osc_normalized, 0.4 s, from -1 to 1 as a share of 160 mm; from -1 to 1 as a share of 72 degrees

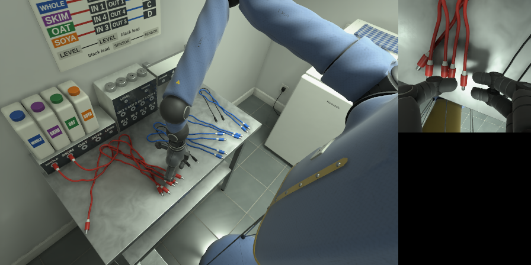R 539 10 47, 0 0 -100, 25 -97 0, 23, tips 0 -24 159, 15 22 160, -15 22 160. Base. Camera 244 391 898, 31 -55 -77, -80 -59 10

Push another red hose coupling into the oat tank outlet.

[-0.003, -0.013, -0.170, 0.070, 0.069, 0.038, 0.69, 0.000, 0.000, 0.000, 0.000, 0.000, 0.000, 0.000, 0.000, 0.000, 0.000, 0.001, 0.001]
